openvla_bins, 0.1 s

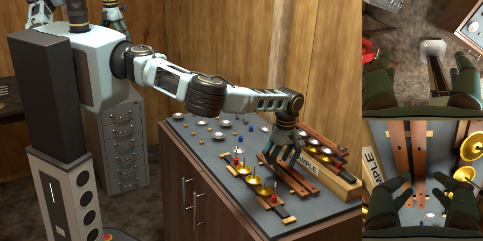R 319 133 1302, 1 88 48, -91 21 -35, 39, tips 19 -28 131, 19 28 131, -19 27 131, -19 -28 131. L -274 -331 1660, 2 88 48, 81 27 -52, 112, tips 19 66 131, 19 -66 131, -19 -66 131, -19 66 131. Base. Camera 831, -2 -88 -48

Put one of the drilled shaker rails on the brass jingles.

128 128 128 128 128 128 91 128 128 128 128 128 128 128 128 128 128 128 128 128 128 128 128 128 128 255 128 128 128 128 128 128 128 128 128 128 128 128 128 128 128
